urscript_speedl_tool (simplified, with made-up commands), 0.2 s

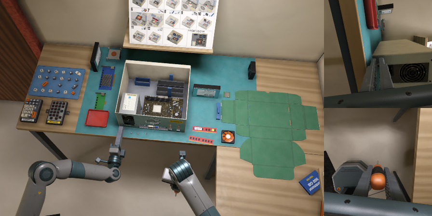R 52 1336 294, -1 100 0, 96 1 -29, 29. L -240 1533 649, 11 9 99, -3 -99 10, 8. Base. Camera 2401, -1 89 45, 100 1 0

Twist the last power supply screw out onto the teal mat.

right: speedl(in_tool([0.000, 0.000, 0.000, 0.00, 0.00, 0.00]), a=5)
right: rq_move(215)
left: speedl(in_tool([-0.009, 0.012, -0.024, 0.28, -0.09, 1.70]), a=5)
left: rq_move(255)
set_base([0.000, 0.000, 0.00])
